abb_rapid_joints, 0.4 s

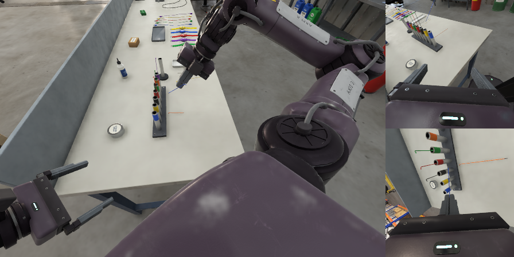R joints 77 93 -54 117 -76 23 -10, 447 -332 222, 37 42 -83, -63 -54 -56, 1. L joints 24 58 -19 138 -65 8 -127, 358 44 168, 12 -82 -56, -97 1 -23, 110. Torso joints 707. Camera 106 -53 550, 42 -42 -80, -71 -71 0
T_ROB_R: MoveAbsJ [76.6,92.6,-54.3,117.0,-76.2,22.8,-9.6], vmax, fine, tool0;
T_ROB_R: g_MoveTo 0.5;
T_ROB_L: MoveAbsJ [24.0,58.0,-18.5,137.9,-65.1,7.8,-127.1], vmax, fine, tool0;
T_ROB_L: g_MoveTo 110.0;
Set_torso [707.4];

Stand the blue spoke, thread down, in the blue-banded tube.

T_ROB_R: MoveAbsJ [84.2,84.9,-55.9,114.3,-84.2,23.8,7.8], vmax, fine, tool0;
T_ROB_R: g_MoveTo 0.0;
T_ROB_L: MoveAbsJ [23.9,58.0,-18.4,137.9,-65.1,7.8,-127.1], vmax, fine, tool0;
